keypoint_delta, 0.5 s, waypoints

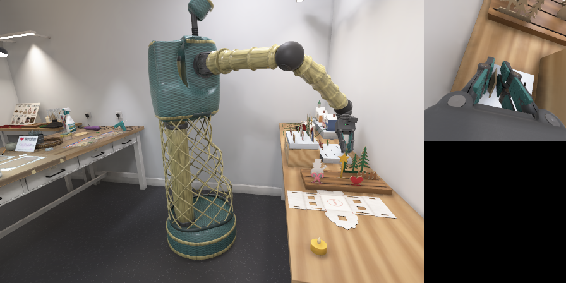R 653 361 1058, -14 82 -55, -97 0 25, 16. Base. Camera 434, -1 27 96, 100 5 0

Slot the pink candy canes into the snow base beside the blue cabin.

R476433458526500502524500488 B500500500
